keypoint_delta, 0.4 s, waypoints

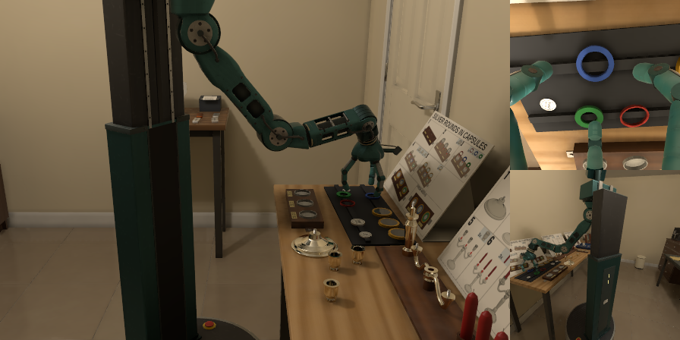R 348 554 1487, -1 100 0, -52 -1 -85, 97, tips 0 -60 153, 48 28 153, -48 27 153. Base. Camera 602, 0 32 95, 100 0 0

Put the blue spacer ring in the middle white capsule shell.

R525502499486500475519501528t500513500i484491489m516491489 B500500500
